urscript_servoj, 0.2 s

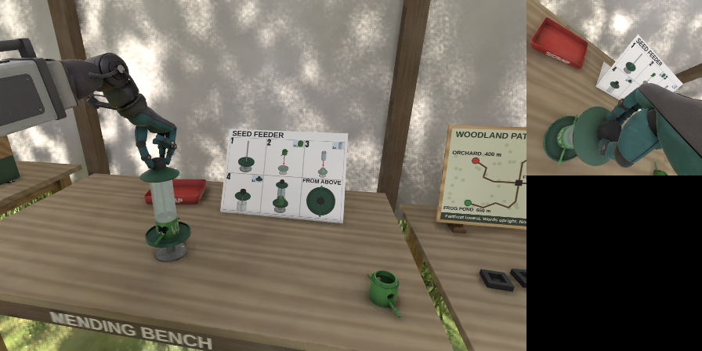R joints 38 98 13 -10 -68 3, 492 -367 270, -18 -3 -98, 74 -67 -11, 27, tips 16 23 122, 23 65 123, 6 66 122, -8 28 66, -17 31 57. Torso joints 695. Base. Camera -261 -473 507, 91 -20 -36, -21 -98 -1
servoj([0.6558, 1.7057, 0.013, -0.1688, -1.1800, 0.0489])
rq_move(180)
set_thumb([0.016, 0.023, 0.122])
set_index([0.023, 0.065, 0.123])
set_middle([0.006, 0.066, 0.122])
set_ring([-0.008, 0.028, 0.066])
set_little([-0.017, 0.031, 0.057])
set_torso([0.695])
set_base([0.000, 0.000, 0.0000])

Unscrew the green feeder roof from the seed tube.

servoj([0.7424, 1.7042, 0.015, 0.1549, -1.1652, -0.5609])
rq_move(222)
set_thumb([0.016, 0.043, 0.117])
set_index([0.022, 0.057, 0.121])
set_middle([0.006, 0.060, 0.120])
set_ring([-0.008, 0.029, 0.064])
set_little([-0.016, 0.031, 0.057])
set_base([0.000, 0.000, 0.0001])
